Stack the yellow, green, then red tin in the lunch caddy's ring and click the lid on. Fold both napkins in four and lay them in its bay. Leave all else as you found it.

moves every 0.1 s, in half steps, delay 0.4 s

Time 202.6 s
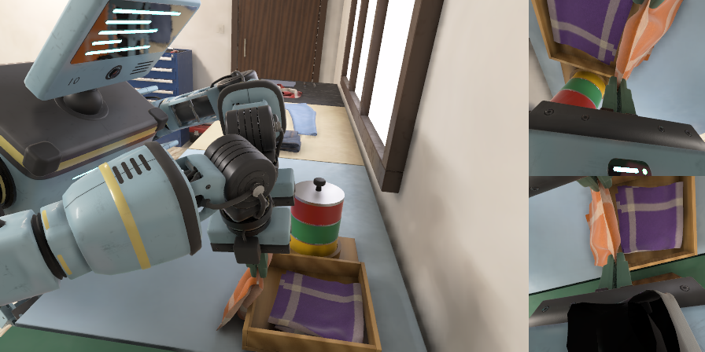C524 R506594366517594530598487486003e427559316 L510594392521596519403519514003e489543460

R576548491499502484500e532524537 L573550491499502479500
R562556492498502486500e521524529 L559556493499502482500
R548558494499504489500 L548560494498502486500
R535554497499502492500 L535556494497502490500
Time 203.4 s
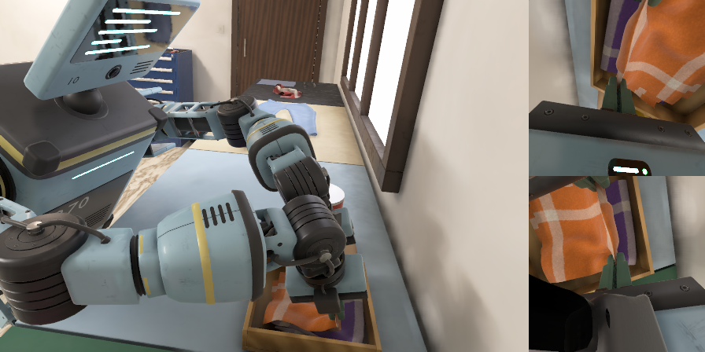C524 R538612362534590527594469483003e443568333 L541612388543589516410541516003e489556452

R507494501500500497500 L506492499500500497500
R518484499499502494500 L520484498499500492500
R528470496499502492500 L528470496500500487500
R513450500500500497500 L511452499500500497500
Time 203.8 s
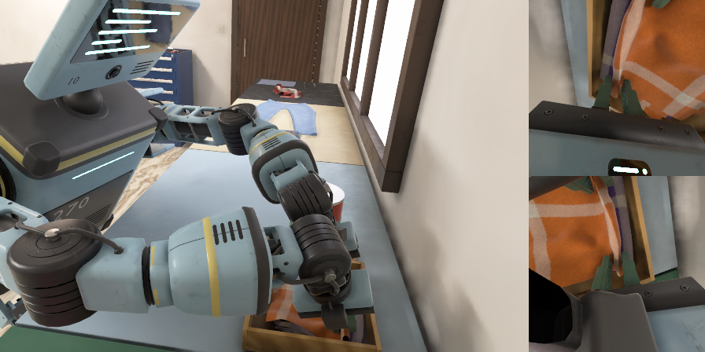C524 R541616361536589527593468484018e445572336 L544617388545588514411543516018e490561451

R486438502501500506500 L484438501501500508500
R451442505500500510500 L451442505502500514500
R424456507501498511500e461470437 L424454507502498517500e502458524
R408468507502498514500e451474429 L409466510501498518500e505456532
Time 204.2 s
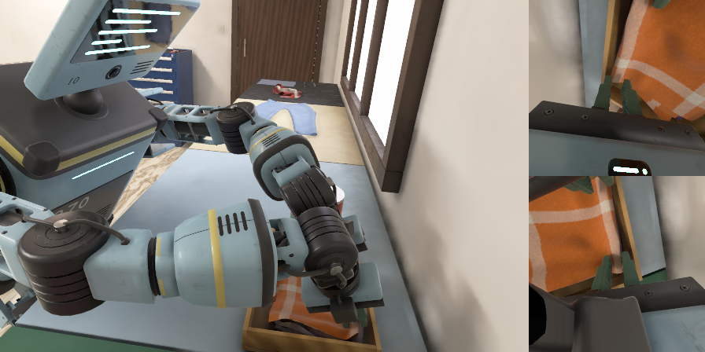C524 R545612361539588526592464483018e446571339 L548612387550585514414548516018e489560450

R400472511502498514500e449480435 L402472512502498517500e505464532
R400476511502498514500e448484439 L399476515502498517500e505470529
R398478507502496514512e449486445 L399476515502498517511e503474525
R398476501 L401476520502498514500e503476525
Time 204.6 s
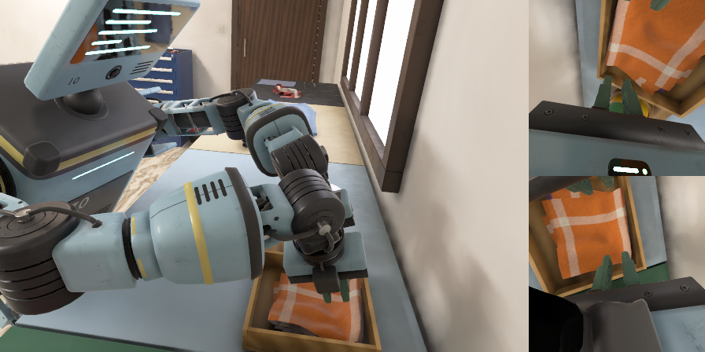C524 R533600362533590527594471483018e442564333 L536600389540590515409538515018e489552453

R402476500502498507516 L406476523501498508521e502474527
R412480495 L418478525e500476526
R431482494500500503500 L434482522e498478519
R461492495 L463492515
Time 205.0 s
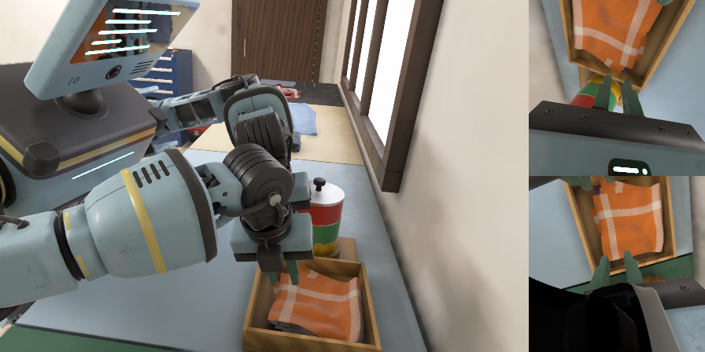C524 R511595365524593528597479485030e431560319 L514595392530594517405527515027e490545460

L488498506
R500502500
hold
hold
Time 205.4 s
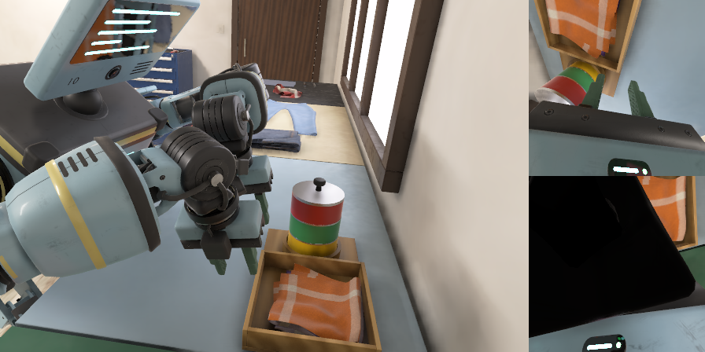C524 R495591364523593529597481485041e419558310 L499591397528594517404526514040e490539465

hold
hold
hold
hold
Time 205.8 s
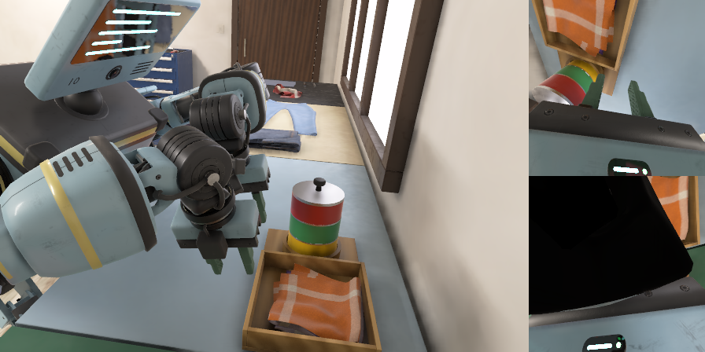C524 R494591364522593529597482485041e418558309 L498590397527595517404525514040e490539466

hold
hold
hold
hold
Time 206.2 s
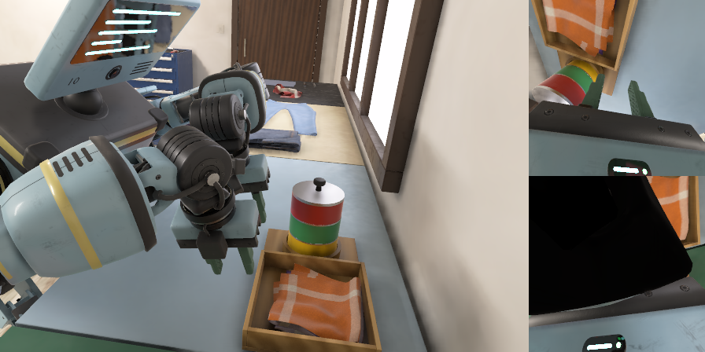C524 R494591364522593529597482485041e418558309 L498590397527595517404525514040e490539465

hold
hold
hold
hold
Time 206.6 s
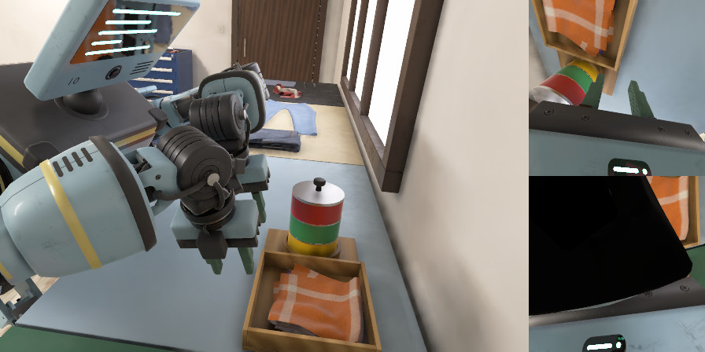C524 R494591364522593529597482485041e418558309 L498590397527595517404525514040e490539465

done
